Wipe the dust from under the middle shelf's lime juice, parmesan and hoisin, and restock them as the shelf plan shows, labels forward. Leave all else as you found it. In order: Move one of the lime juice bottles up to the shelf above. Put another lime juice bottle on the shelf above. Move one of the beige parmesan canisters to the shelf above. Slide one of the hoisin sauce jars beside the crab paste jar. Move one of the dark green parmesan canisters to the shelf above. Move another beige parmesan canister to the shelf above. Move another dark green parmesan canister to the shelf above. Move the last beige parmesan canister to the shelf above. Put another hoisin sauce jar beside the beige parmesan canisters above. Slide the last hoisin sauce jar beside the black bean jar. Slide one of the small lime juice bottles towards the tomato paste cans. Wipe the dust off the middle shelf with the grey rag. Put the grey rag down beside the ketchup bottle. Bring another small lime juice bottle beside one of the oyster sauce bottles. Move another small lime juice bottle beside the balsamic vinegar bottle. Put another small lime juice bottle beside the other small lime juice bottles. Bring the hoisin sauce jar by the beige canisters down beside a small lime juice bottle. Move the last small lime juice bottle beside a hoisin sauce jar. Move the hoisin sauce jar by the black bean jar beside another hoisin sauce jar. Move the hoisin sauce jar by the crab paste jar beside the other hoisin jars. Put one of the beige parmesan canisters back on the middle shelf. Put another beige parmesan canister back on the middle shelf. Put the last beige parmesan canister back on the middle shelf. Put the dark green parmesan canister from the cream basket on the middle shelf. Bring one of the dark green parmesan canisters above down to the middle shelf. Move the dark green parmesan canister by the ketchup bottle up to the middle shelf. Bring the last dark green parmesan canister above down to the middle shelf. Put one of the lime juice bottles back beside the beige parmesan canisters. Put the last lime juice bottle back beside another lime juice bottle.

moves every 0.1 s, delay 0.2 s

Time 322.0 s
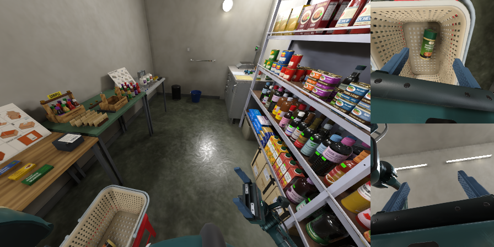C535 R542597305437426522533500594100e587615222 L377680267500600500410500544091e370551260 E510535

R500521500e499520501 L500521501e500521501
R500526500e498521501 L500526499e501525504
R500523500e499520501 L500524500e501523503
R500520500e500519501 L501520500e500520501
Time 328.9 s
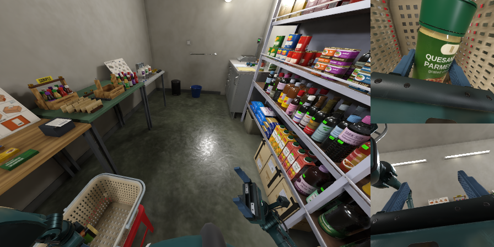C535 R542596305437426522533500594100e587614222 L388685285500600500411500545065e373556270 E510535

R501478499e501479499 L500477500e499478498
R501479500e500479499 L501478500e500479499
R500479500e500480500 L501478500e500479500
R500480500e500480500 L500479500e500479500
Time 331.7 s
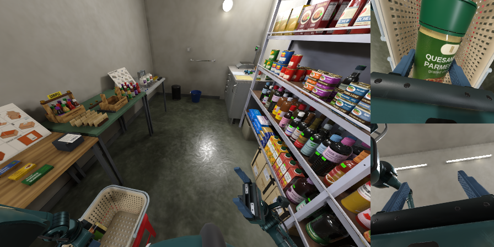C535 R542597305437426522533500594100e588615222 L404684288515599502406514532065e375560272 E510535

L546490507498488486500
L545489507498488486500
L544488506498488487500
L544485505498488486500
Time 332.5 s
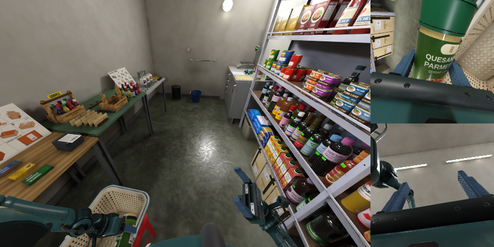C535 R542597305437426522533500594100e587615222 L445673295553584510416554493065e378564276 E510535

L538478505495489486500
L536478505494489487500
L535477505494489487500
L533476504494489486500
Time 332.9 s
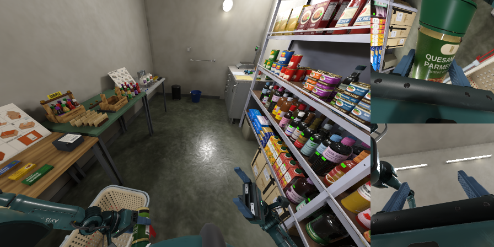C535 R542597305437426522533500594100e587615222 L460666297566574514429567477065e379566278 E510535

L532476505494489486500
L531475505493490487500
L529474505492490487500
L527473505492490487500
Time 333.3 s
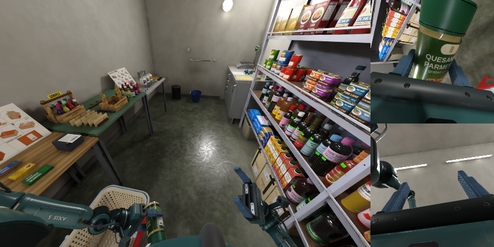C535 R542597305437426522533500594100e587615222 L474656299577561520450577460065e381569279 E510535

L525473505492490487500
L524473505492490487500
L523473505492491487500
L521473505491491487500
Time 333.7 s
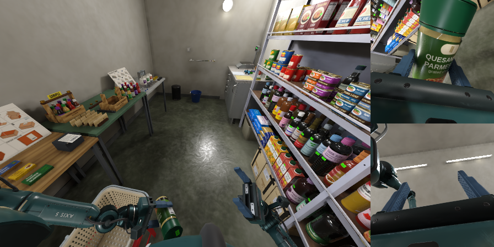C535 R542597305437426522533500594100e587615222 L486644302584548526473578444065e382571280 E510535

L519472505491491487500
L517472505491492487500
L516473505490492487500
L515473505490492487500
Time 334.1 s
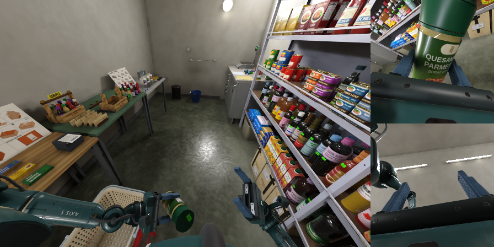C535 R542597305437426522533500594100e587615222 L495632304588535532497572431065e384573281 E510535

L513473505490492487500
L512473506490492487500
L511474506490492487500
L509474505489493487500e505503503
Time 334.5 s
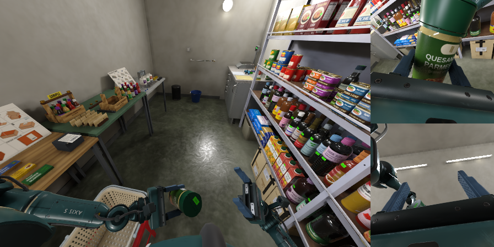C535 R542597305437426522533500594100e587615222 L501621307589523539519559422065e385575282 E510535

L508474505489493487500e504502504
L507475505489493487500
L506475505489494487500
L504476505489494488500
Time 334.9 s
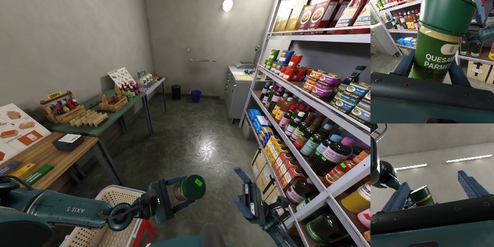C535 R542597305437426522533500594100e587615222 L505609309588512546538539416065e387577283 E510535

L503477504489494488500
L502478504489494488500
L501480504490495489500
L501484503492496491500
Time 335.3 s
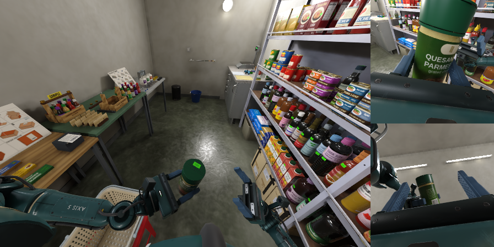C535 R542597305437426522533500594100e587615222 L507599311585505553551516416065e388578283 E510535

L500490502494497494500
L500494501
L500498500500500499500
hold
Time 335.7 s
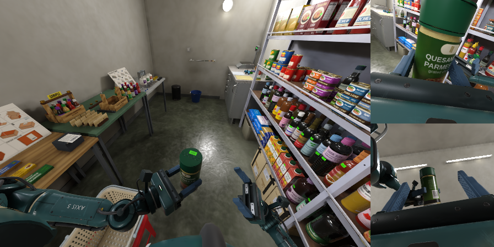C535 R542597305437426522533500594100e587615222 L507593313582501557557500418065e388579283 E510535

L500500500
hold
hold
hold
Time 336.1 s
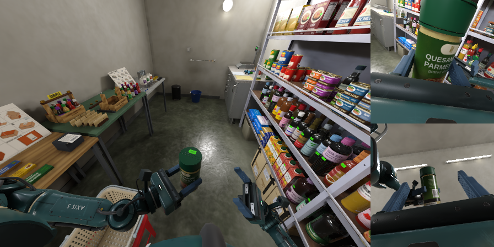C535 R542597305437426522533500594100e587615222 L507593313582501557557500418065e388579283 E510535

B500500499
B501500495
B503499489
B505499482
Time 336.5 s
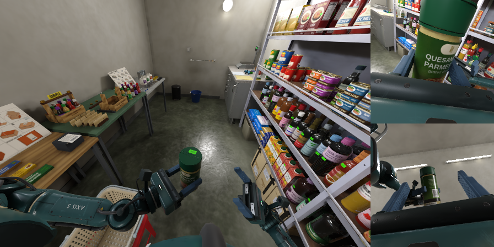C535 R542597305437426522533500594100e587615222 L507593313582501557557500418066e389579284 E510535

R501500500 B507498475
B509498468
B510498462
B512497456
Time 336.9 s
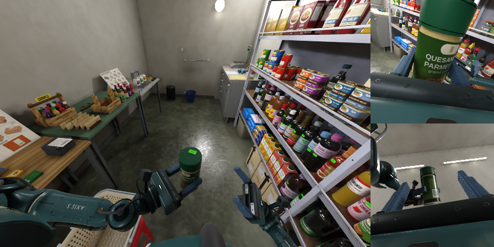C535 R542597305437426522533500594100e588615221 L507593313582501557557500418066e390579285 E510535

B513496450
B515496445
B516496440
B517496435
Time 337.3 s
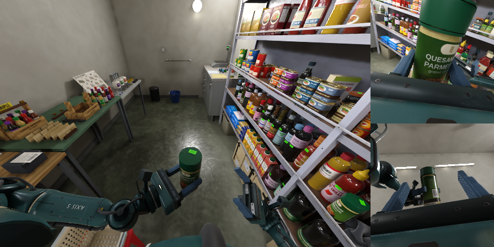C535 R542597305437426522533500594100e588615221 L507593313582501557557500418066e390579286 E510535

B518495431
B519494427
B520494424
B520494422
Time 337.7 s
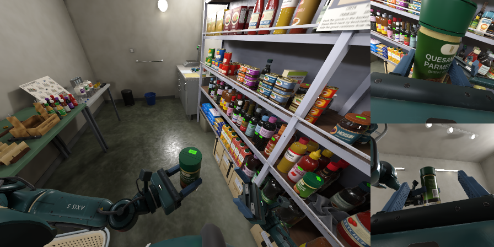C535 R542597305437426522533500594100e588615220 L507593313582501557557500418066e391579287 E510535

B521494420
B521494419
B522494418
B522494418
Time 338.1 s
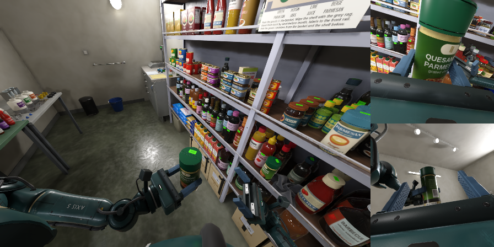C535 R542597305437426522533500594100e588615220 L507593313582501557557500418066e391579288 E510535

B522494418
B521494419
B520494420
B520494423
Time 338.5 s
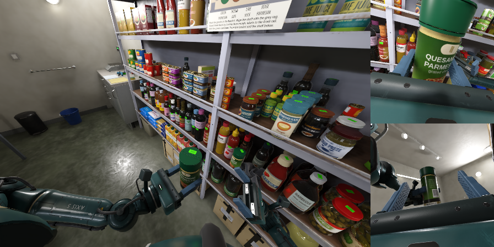C535 R542597305437426522533500594100e588615220 L507593313582501557557500418066e391579288 E510535

B520494426
B519495429
B518495432
B517495437
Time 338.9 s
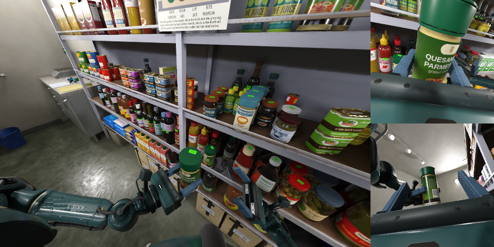C535 R542597305437426522533500594100e588615220 L507593313582501557557500418066e390579287 E510535

B515496441
B514497446
B513497452
B511497459
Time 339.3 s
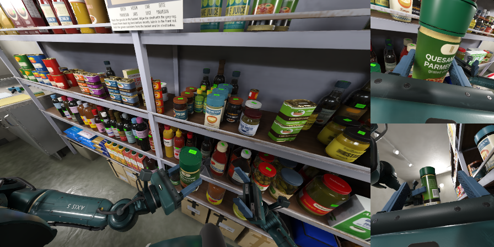C535 R542597305437426522533500594100e588615222 L507593313582501557557500418066e388579283 E510535

B509497465
B508498471
B506499477
B504499484
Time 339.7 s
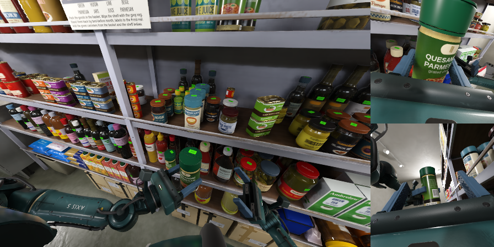C535 R542597305437426522533500594100e588615221 L507593313582501557557500418066e389579285 E510535

B502499491
hold
hold
hold
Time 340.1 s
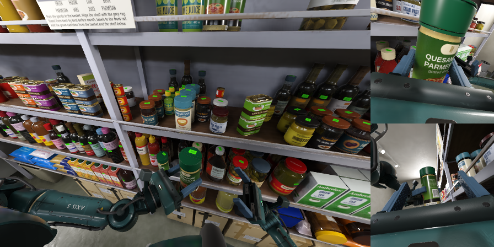C535 R542597305437426522533500594100e587615222 L507593313582501557557500418066e388579283 E510535

hold
hold
R500493500501499503500 L505493500500501499500
R500485500501497506500 L510485499500502497500
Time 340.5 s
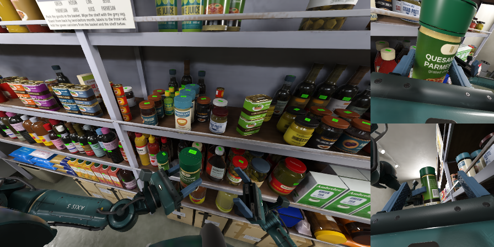C535 R542597305437426522533500594100e587615222 L507593313582501557557500418066e388579283 E510535

R500476500502496510500 L516477499500504496500
R500469500503495513493 L520471499500505495500
R500465500503494515500 L525464498500506493500
R500464500502494515500 L528459496500507492500
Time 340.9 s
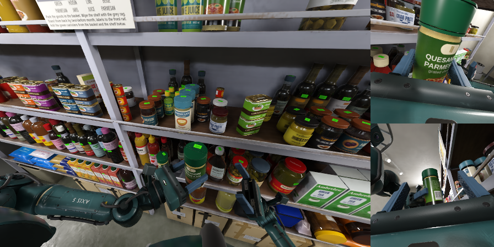C535 R542587305447417516527501596095e584616224 L514584313585496553553497415066e393579288 E510535

R500465499502494515500 L528456496500507492500
R501468499503494514500e489503509 L527456495500507492500
R501476500502495510500 L525456495499507492500
R501484500501497507500 L524458495499507493500e526486525
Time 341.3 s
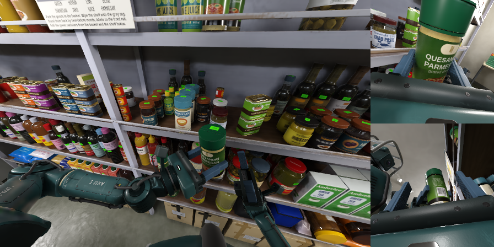C535 R542571304466406509518503598093e578618227 L526565311589486543542491410066e404578299 E510535

R500493500 L522462495499506494500e525486522
R500498500 L518468495499505494500e522489517
R500500500 L513476496500504496500e516492511
L508483498500502497500e511495507
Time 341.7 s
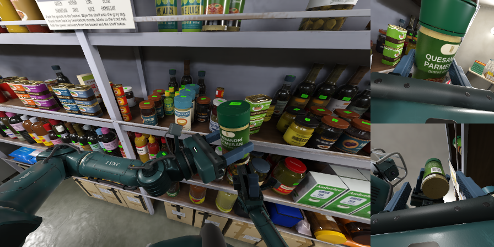C535 R542567305472404507515503599093e577618228 L536549309591478535533485407065e415573309 E510535

L504491499
hold
hold
hold
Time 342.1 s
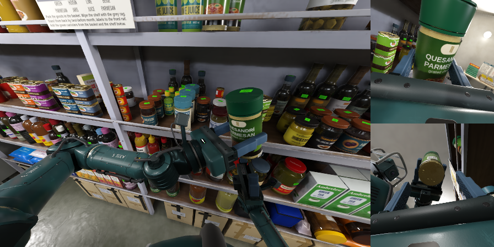C535 R542567305472404507515503599093e577618228 L538544308591475534530484406065e418571311 E510535

hold
hold
R498492500501499500500
R495483500
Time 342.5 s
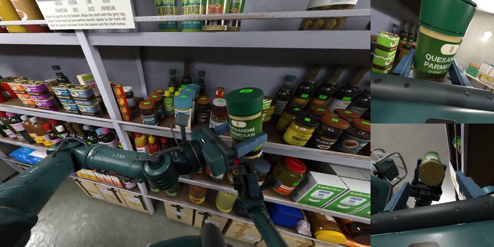C535 R542567305472404507515503599093e577618228 L538544308591475534531484406066e418571311 E510535

R493477501
R493475501
R493478501
R495483501
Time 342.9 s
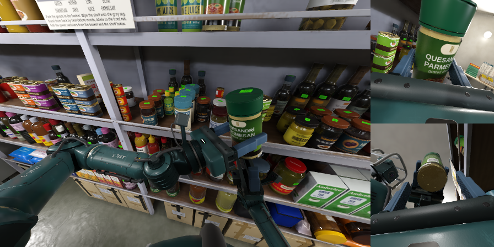C535 R540558305472404506514502599093e576619230 L538544308591475534531484406066e418571311 E510535

R497490501
hold
hold
R500501500500500500494
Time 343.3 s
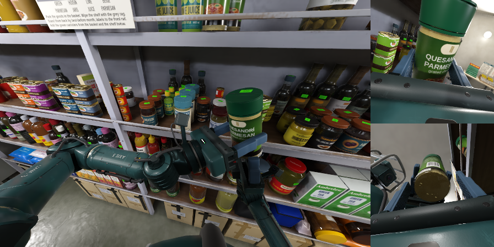C535 R538553305472404506514502599093e575619231 L538544308591475534531484406066e418571311 E510535

hold
R500500500500500500494
hold
R500500499500500500494
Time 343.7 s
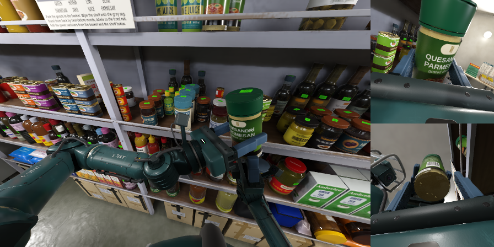C535 R538553305472404506514502599082e575619231 L538544308591475534531484406066e418571311 E510535

hold
R500500500500500500494
hold
R500500500500500500494
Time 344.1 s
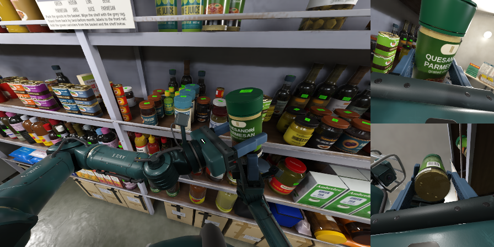C535 R538553305472404506514502599070e575619231 L538544308591475534531484406066e418571311 E510535

hold
R500500500500500500494
hold
hold
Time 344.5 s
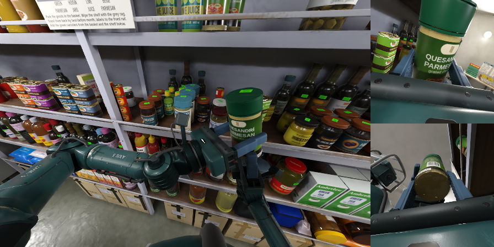C535 R538553305472404506514502599065e575619231 L538544308591475534531484406065e418571311 E510535

hold
hold
L500500500500501500525
hold
hold
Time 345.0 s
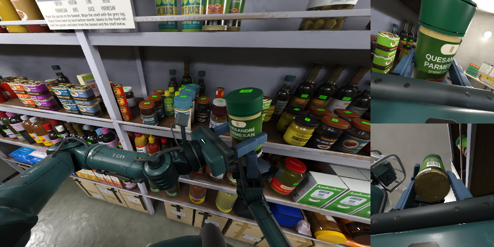C535 R538553305472404506514502599065e575619231 L538544308591475534531484406066e418571311 E510535

hold
hold
hold
hold
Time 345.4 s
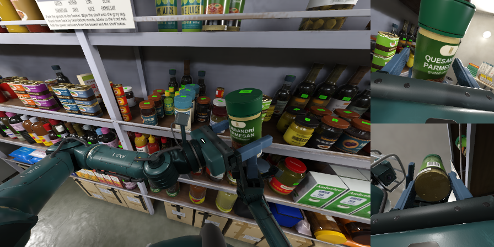C535 R538553305471404506514502599065e575619231 L538544309591475533530484406090e417571311 E510535

hold
R500499500503510499500 L499497500499500503500
R500499500506520499500 L498494500498501506500
R500499500508527499500e484503497 L497492499497501509500
R500499500509530498500 L497491500497501510500
R500498499508528498500 L497490500497502510500
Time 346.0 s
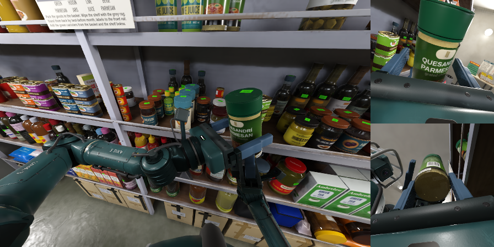C535 R538554305471404506534496594065e571620230 L538543309593482533530484406090e416561313 E510535

R500499500506523499500 L497490500497502510500
R500499500504513499500 L497491500497502511500
L497491500497502511500
L497491500497501510500
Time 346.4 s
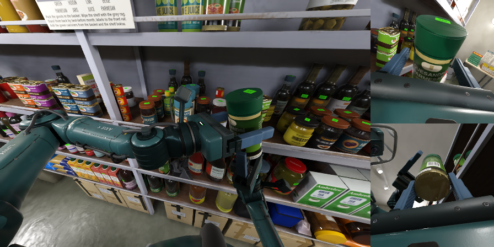C535 R538554305471404506567484573065e564620229 L536538309595500530530484406090e413542314 E510535

L496490500497501510500
L496490500497502511500
L496490500496502510500
L496491500496501510500
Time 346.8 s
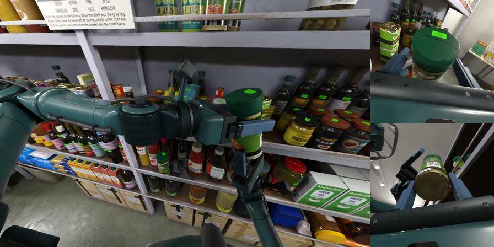C535 R538553305471405506567484572065e564620229 L535534309595514529531485406090e410523310 E510535

L496491500497501510500
L497492500498501509500
L497493500498501507500
L498496500498501504500
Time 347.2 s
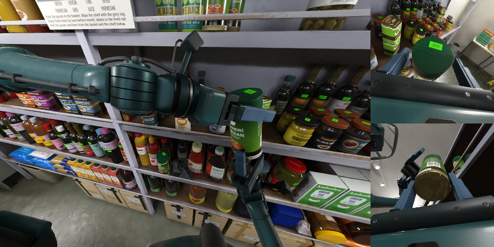C535 R538553305471404506567484573065e564620229 L533529309592531525531485406090e408506301 E510535

hold
hold
hold
hold
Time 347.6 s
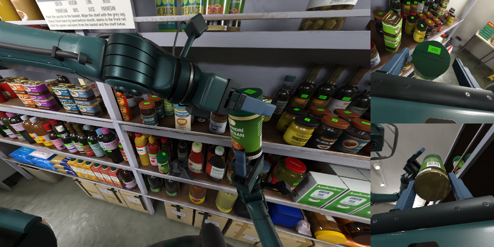C535 R538553305471405506567484573065e564620229 L533528309591534524531484406090e408502298 E510535

hold
hold
R500498500
hold
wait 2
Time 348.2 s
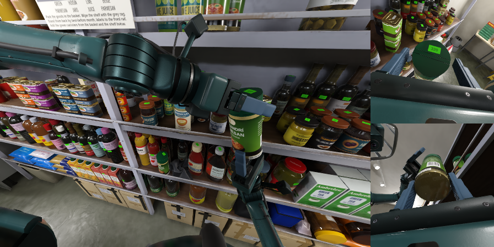C535 R538553305471405506567484573065e564620229 L533528309591534524531484406090e408502298 E510535

L502499501
L503499502500500500460
L502499501500500500460
L500500500500500500460
L500500500500500500460
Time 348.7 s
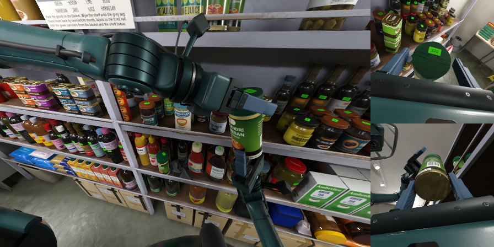C535 R538553305471404506567484573065e564620229 L533528310591535524531484406081e409501298 E510535

L500500500500500500460
L500500499500500500490
R499499500 L500500499500500500490
L500500499500500500490
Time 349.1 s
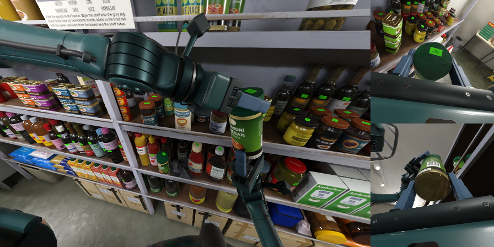C535 R538553305471404505567484573065e564620229 L533528310591535524531485406066e409501298 E510535

hold
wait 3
R500499500499500500540
hold
hold
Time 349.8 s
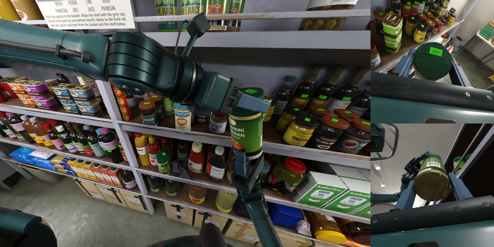C535 R538553305471404506567484573072e564620229 L533528309591535524531485406066e409501298 E510535

hold
hold
hold
hold
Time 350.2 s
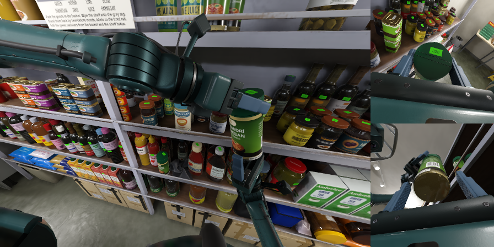C535 R538553305471404506567485573104e564621229 L533528309591535524531485406066e409501298 E510535

hold
R501505500
R503513499
R507523499
R509531498
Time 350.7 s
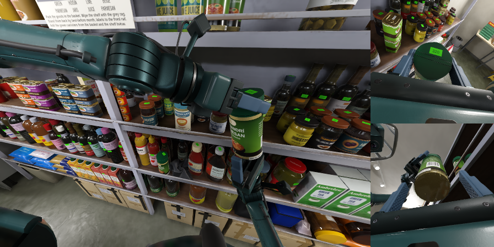C535 R538555305471404506567485573105e564621228 L533528310591535524531485406066e409501298 E510535

R510536498
R511537498e506500498
R510534498e506500500
R508528498e503499501
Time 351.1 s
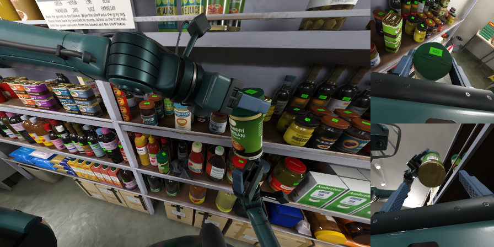C535 R543569304471404506567485573105e566621226 L533528310591535524531485406066e409501298 E510535

R506518499e501499501
R502507500e501500501
R500501500
hold
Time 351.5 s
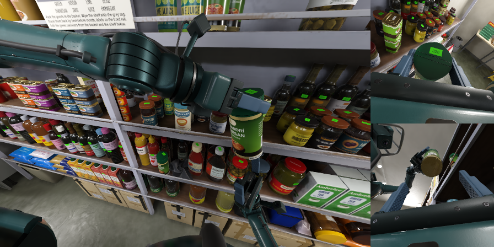C535 R546579304471404506567485573105e567620226 L533528310591535524531485406066e409501298 E510535

hold
L493500505500497500500
L484501510500493501500
L473502516501490502500
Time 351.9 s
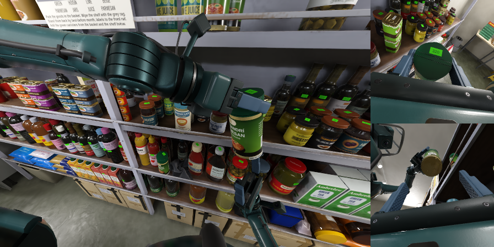C535 R546579304471404506567485573105e567620226 L532528310590535526533485407066e408501298 E510535

L465502521501487503500
L456502523500485504500
L451502524500484504500
L448502523500484504500
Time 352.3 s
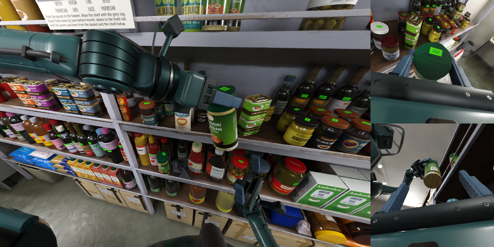C535 R546579304471404506567485573105e567620226 L517529319582539542550487415066e397504291 E510535

L447501522500484505500
L446500520500484505500e474517474
L446501520499483504500
L447501520499482504500
